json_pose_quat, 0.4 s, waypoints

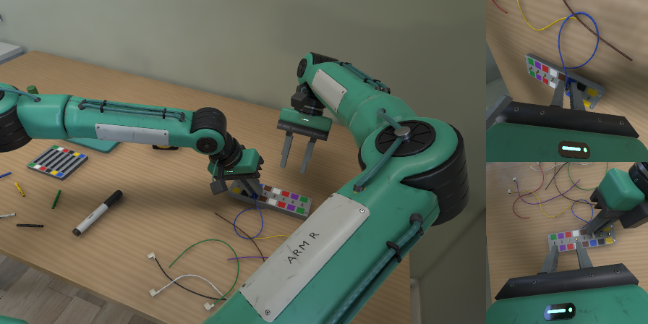R 612 -391 109, -49 10 -86, 19 98 0, 35. L 582 -310 40, 16 -48 -86, 18 87 -45, 13. Camera 76 -337 585, 73 8 -67, 16 -99 5
{"right": {"position": [0.612, -0.391, 0.109], "rotation": [0.259, -0.094, -0.961, -0.025], "gripper": 0.035}, "left": {"position": [0.582, -0.310, 0.040], "rotation": [0.099, 0.066, 0.963, -0.243], "gripper": 0.013}}

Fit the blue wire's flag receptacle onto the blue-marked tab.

{"right": {"rotation": [0.257, -0.093, -0.962, -0.024]}, "left": {"position": [0.581, -0.307, 0.047], "rotation": [0.098, 0.060, 0.963, -0.243], "gripper": 0.012}}
